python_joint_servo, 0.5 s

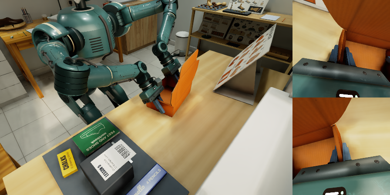R joints 96 31 -115 116 -135 74 -74, 495 -109 822, 62 -7 -78, -12 -99 -1, 10. L joints 109 28 -127 117 -134 58 -76, 509 95 841, 65 -7 -76, -9 -100 2, 21. Torso joints 297. Base. Camera 678 -609 1339, -36 67 -64, 89 46 -1
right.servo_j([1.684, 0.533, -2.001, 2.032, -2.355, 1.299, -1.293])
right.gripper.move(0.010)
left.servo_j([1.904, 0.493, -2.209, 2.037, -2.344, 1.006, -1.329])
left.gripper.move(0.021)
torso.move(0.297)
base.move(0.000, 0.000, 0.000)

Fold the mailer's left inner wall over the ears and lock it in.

right.servo_j([1.669, 0.526, -2.016, 2.030, -2.398, 1.302, -1.271])
right.gripper.move(0.008)
left.servo_j([1.898, 0.513, -2.224, 2.033, -2.345, 0.994, -1.340])
left.gripper.move(0.007)
torso.move(0.296)
